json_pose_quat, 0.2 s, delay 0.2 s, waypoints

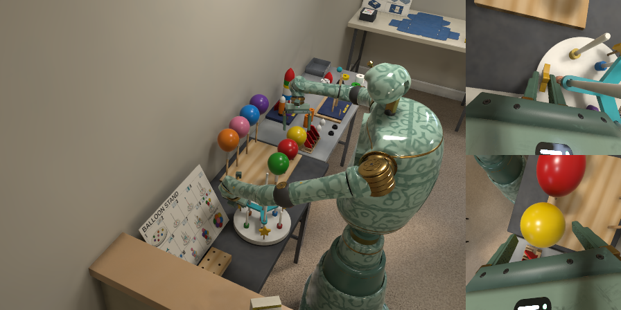R 411 -416 198, -17 42 -89, 93 37 0, 109. L 541 67 76, -9 -48 -87, -98 19 0, 19. Base. Camera 161 1460 1497, 23 -75 -62, -95 -32 4
{"right": {"position": [0.411, -0.416, 0.198], "rotation": [0.192, -0.548, -0.804, -0.128], "gripper": 0.109}, "left": {"position": [0.541, 0.067, 0.076], "rotation": [0.195, 0.617, -0.745, 0.162], "gripper": 0.019}, "base": [0.000, 0.000, 0.000]}

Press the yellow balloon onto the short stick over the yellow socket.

{"right": {"position": [0.406, -0.404, 0.174], "rotation": [0.185, -0.553, -0.803, -0.128]}, "left": {"position": [0.542, 0.074, 0.087], "rotation": [0.198, 0.619, -0.742, 0.165]}}
